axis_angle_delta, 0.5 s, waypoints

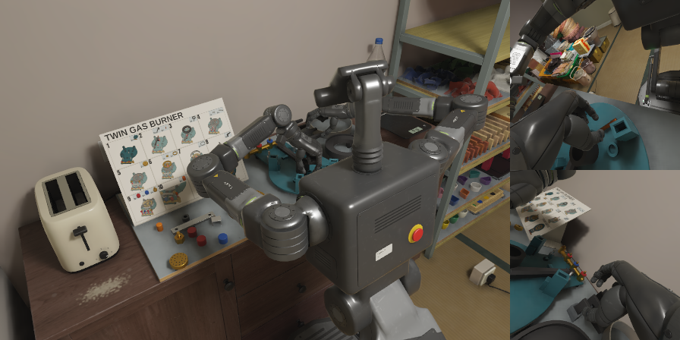R 551 -275 108, 39 33 -86, 65 56 51, 48, tips 15 15 124, 23 79 126, 6 78 125, -10 40 66, -21 39 60. L 384 -110 85, 0 0 -100, 63 78 0, 10, tips 15 -29 124, 15 -64 125, 6 -43 74, -10 -40 66, -21 -39 60. Base. Camera -426 557 847, 71 -40 -59, -53 -85 -5

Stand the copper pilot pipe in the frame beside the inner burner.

right position: 0.0 0.0 0.0; gripper: 4.8; thumb: 0.0 0.0 0.0; index: 0.0 0.0 0.0; middle: 0.0 0.1 0.0; ring: 0.0 0.0 0.0; little: 0.1 0.0 0.0
left position: 0.1 -0.1 -3.3; gripper: 1.0; thumb: 0.0 -0.2 0.0; index: 0.0 0.1 0.0; middle: 0.0 0.0 0.0; ring: 0.0 0.0 0.0; little: 0.0 0.0 0.0
base: 0.0 0.0 0.0
